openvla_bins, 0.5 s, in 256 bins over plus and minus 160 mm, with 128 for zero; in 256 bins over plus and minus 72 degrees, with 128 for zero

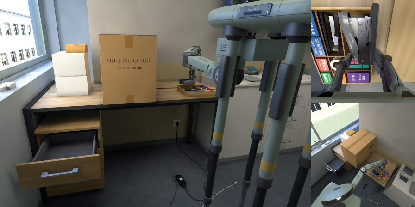R 320 -205 1665, -2 94 33, -25 -33 91, 57. Base. Camera 1194, 2 -94 -33

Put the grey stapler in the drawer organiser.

125 152 136 128 128 128 110 128 128 128
